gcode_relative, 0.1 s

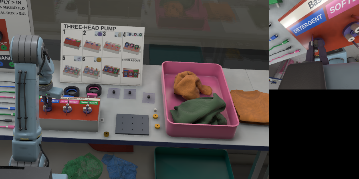R 466 20 95, 1 0 -100, -26 -97 0, 10. Camera -809 -322 1177, 79 -3 -61, 1 -100 5

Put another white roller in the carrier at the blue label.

G91 G1 X-0.3 Y0.1 Z-0.5 A0.0 B0.0 C0.0 S20.6
